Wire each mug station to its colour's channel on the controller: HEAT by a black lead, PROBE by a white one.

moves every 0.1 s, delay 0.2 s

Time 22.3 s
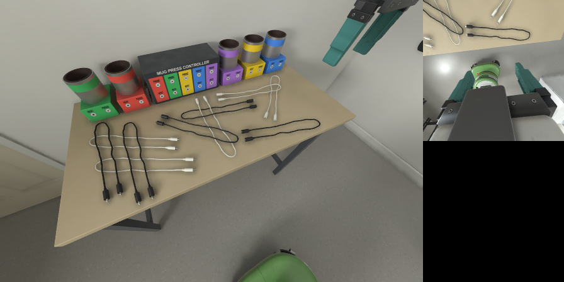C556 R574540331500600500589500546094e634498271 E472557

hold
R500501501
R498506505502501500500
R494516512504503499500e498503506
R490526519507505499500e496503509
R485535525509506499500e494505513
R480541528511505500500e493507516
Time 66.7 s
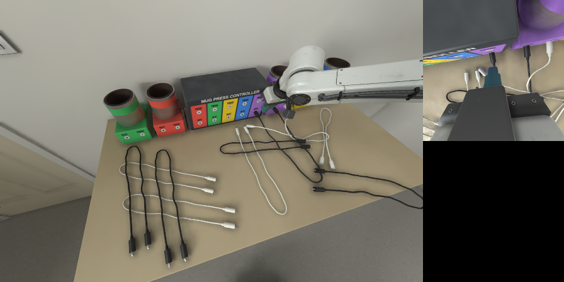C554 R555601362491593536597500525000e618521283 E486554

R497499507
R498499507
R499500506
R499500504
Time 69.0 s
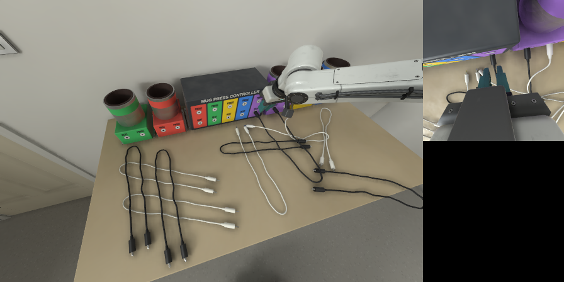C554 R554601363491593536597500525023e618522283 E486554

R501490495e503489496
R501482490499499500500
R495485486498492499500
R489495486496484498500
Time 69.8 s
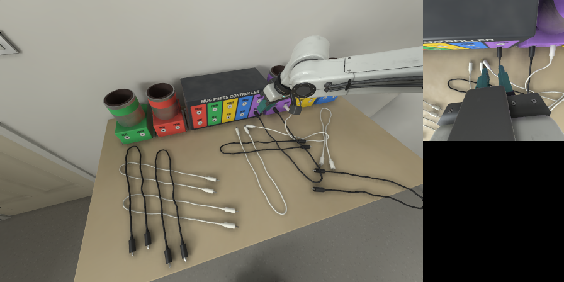C554 R550598357486595527587499550023e616516284 E486554

R490517499495475495500
R493518499497483497500
R497512499498491498500
hold
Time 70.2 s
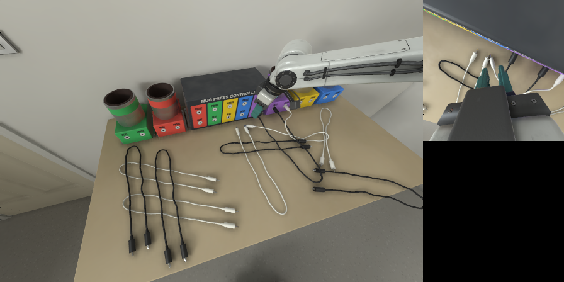C554 R545605357485598512561500579023e609519290 E486554

hold
hold
R500509500503501504500
R500519500506501508500
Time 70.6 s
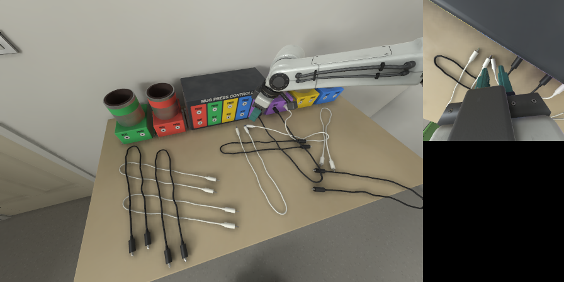C554 R545607357485598510557500582023e608520291 E486554

R500526499506500509500e516523489
R500526500505500507500
R500522500503500504500
R500515500
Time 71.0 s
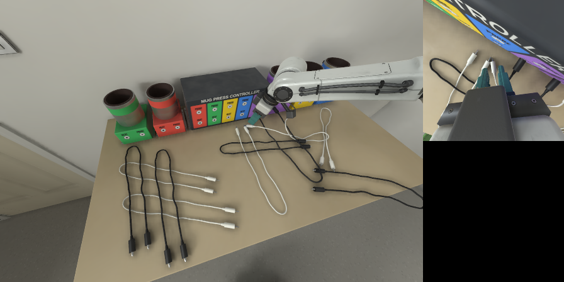C554 R545615357476596517557500582023e613529287 E486554

R499507500501500501500
hold
hold
hold
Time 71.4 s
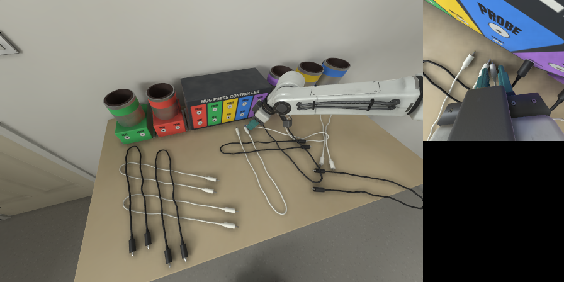C554 R545621357473594519558500582023e614533287 E486554

R501501500
R501502500500500500477
hold
hold
hold
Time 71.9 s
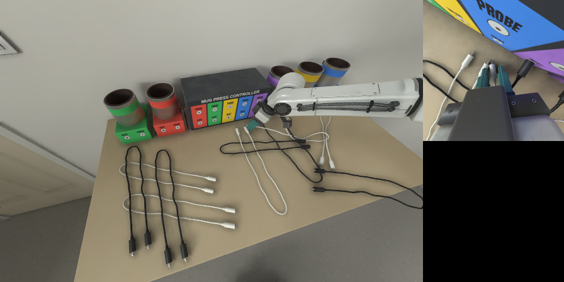C554 R545622357473594519558500582023e614533287 E486554

hold
hold
hold
hold
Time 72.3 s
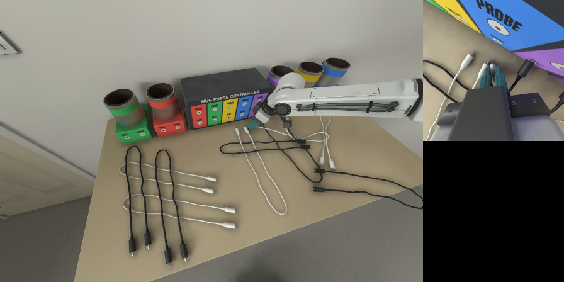C554 R545622357473594519558500582012e614533287 E486554

R501488495500501500500
R503476491501504501500e511483491
R505470490504514505500
R506472491508525508500
R507474492510531510500
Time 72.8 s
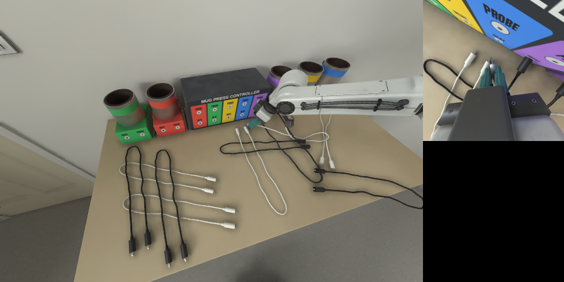C554 R546616355473594522561499579012e619529283 E486554

R507473494512532509500
R511470497513532508500
R514469501513529506500
R516479513508518503500
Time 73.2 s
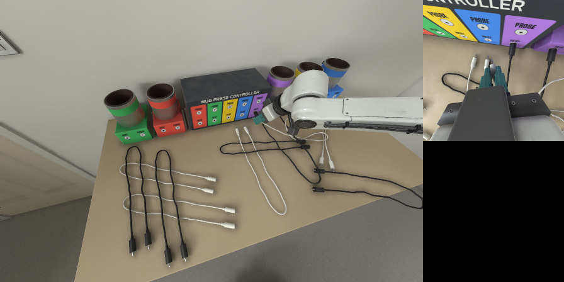C554 R549605351477586546589499546012e629539270 E486554

R515493524503507501500e498500503
R508504528e494497510
R500507524e491503512
R497505514e493505508
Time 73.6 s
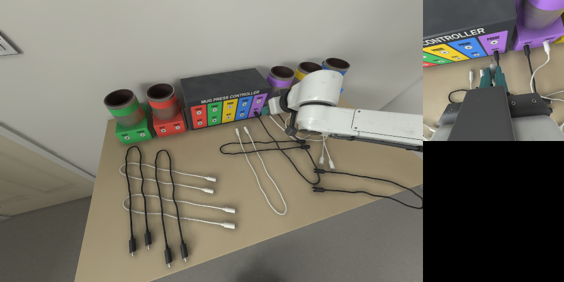C554 R555598358485580558597500525012e629541269 E486554

R499502505e497502503
Re500500500
hold
hold
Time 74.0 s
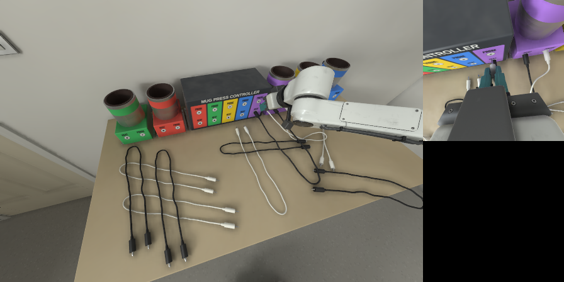C554 R555600363485580558597500525012e627543272 E486554

hold
R498499508
R496499515
R496500513
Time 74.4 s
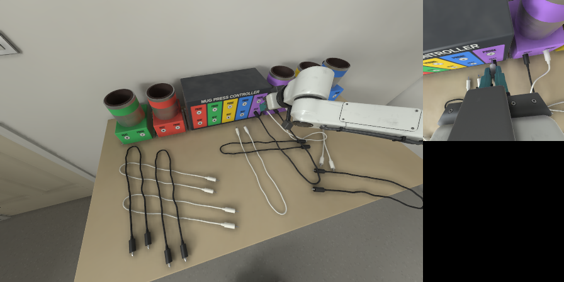C554 R554600364485580558597500525012e626542273 E486554

R498499508501500500500
R498501508
R498501508
R497501510
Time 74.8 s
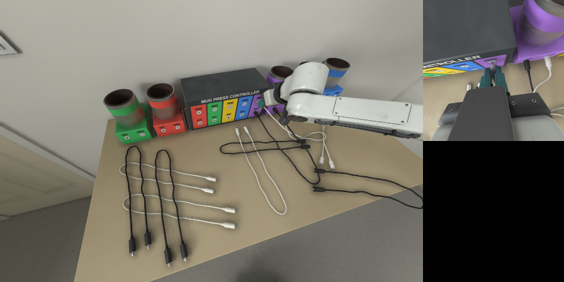C554 R553599367485580558597500525012e624542275 E486554

R497501513e494499507
R496500515e493500508
R496499516e493500508
R496498513
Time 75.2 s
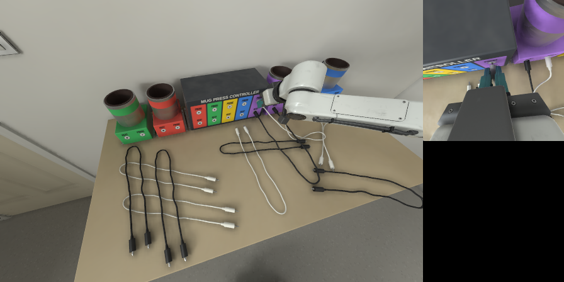C554 R553600369485581557597500525012e623541277 E486554

R496498514
R496498515
hold
hold
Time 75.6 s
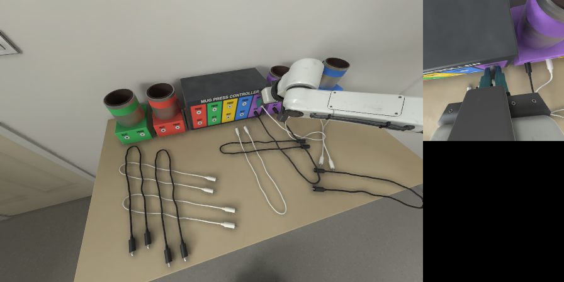C554 R552600370486582556597500525012e622540279 E486554

R497497513
R497497512
R497497511
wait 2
R498497505
R500497500504500501511
R500497499
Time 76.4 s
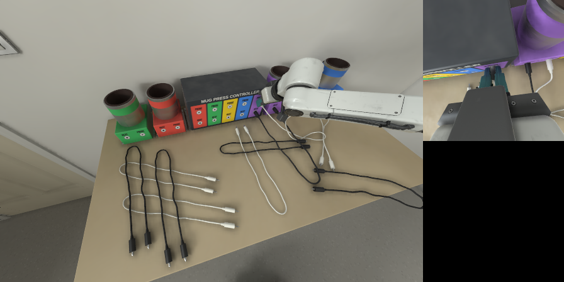C554 R553600370486582556597500525012e622540278 E486554

hold
hold
hold
hold
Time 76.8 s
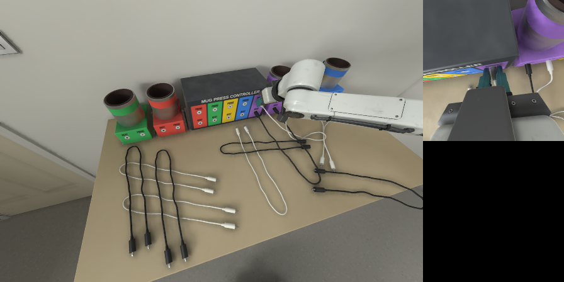C554 R553599370485580558597500525023e623542277 E486554

R500499498
R500491493
R499482485
R493478470500498500500e512486488
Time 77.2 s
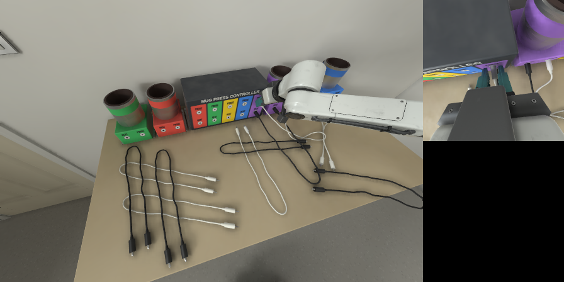C554 R553598369485580559597500525023e624541276 E486554

R485482457500494500504e513487486
R476491450499486500500e513489485
R472500449498479499500e511489487
R472504452497473499500
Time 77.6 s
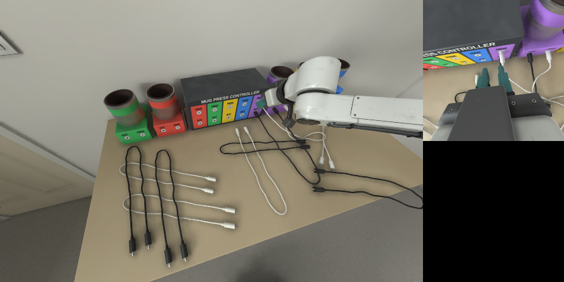C554 R547591353479580557594500534024e629536271 E486554

R474507456497468499500
R477506462497466498500
R478505465498466498500
R479504467498466498500e491459509
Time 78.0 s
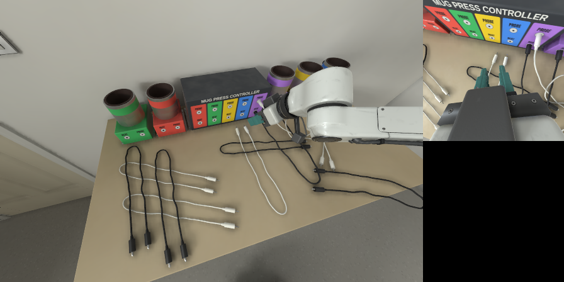C554 R536593335460582541571500570027e631529267 E486554

R480505466498465498500e486455513
R480504467499465497500
R480504467499466497500
R479504467499466497500
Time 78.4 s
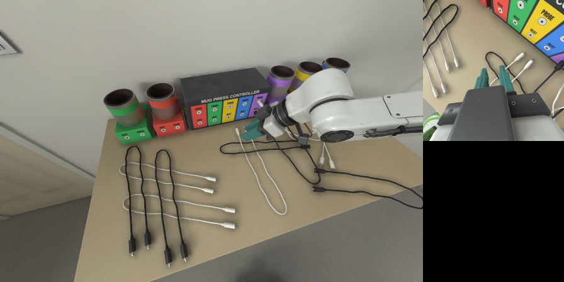C554 R527595321449584516529499596027e626513272 E486554

R480504467499466497500
R480505467500466497500
R480505467500466497500
R480504467501466498500e476509523
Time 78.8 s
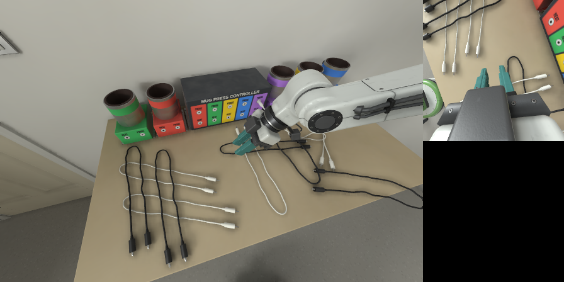C554 R519597307451587491481500598027e618508281 E486554

R480504467501466498500
R480504467502466497500
R480505467502466497500e467507525
R480505467502467498500e464506524
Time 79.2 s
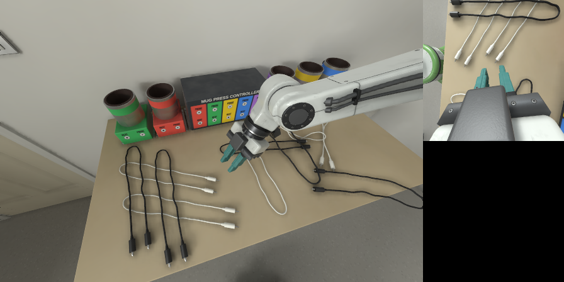C554 R510599294464589471437500578027e607512290 E486554

R480504468502467499500e460506523
R480504468502467499500e457506522
R480504468502467499500e454504520
R480505466502467499500
